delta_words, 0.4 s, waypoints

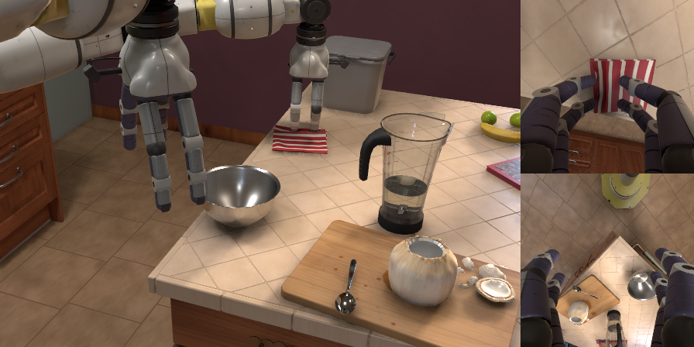R -164 525 988, 0 100 0, -40 0 92, 202, tips 29 -117 235, 29 116 235, -29 116 235, -29 -116 235. L 151 759 1730, -1 100 1, -8 1 -100, 48, tips 29 37 234, 29 -37 234, -29 -37 234, -29 36 234. Camera 816, 1 48 88, 100 -2 0

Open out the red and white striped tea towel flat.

R near 1 tipaway 0 L right 2 down 6 away 10 tipaway 1 close 1t500500500i500500500m500500500r500500500
